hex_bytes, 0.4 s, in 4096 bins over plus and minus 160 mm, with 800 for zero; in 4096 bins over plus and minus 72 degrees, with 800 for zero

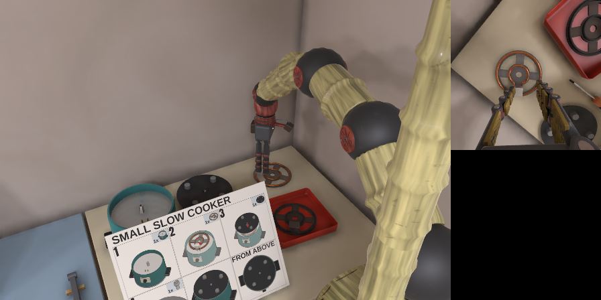R 106 908 1150, 0 100 -1, -29 -1 -96, 50. Base. Camera 976, -2 59 80, 100 4 0

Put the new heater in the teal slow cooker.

75C71C8147FE7FE8979E6800800800
